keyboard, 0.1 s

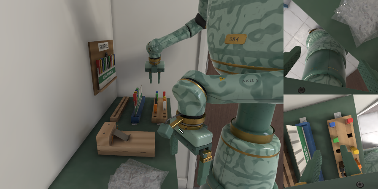R 75 265 997, 3 97 24, 99 0 -12, 36. L 116 331 373, 0 100 0, -39 0 92, 110. Base. Camera 1245, -1 33 94, 100 2 0

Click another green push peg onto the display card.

R> d3 f18 w3
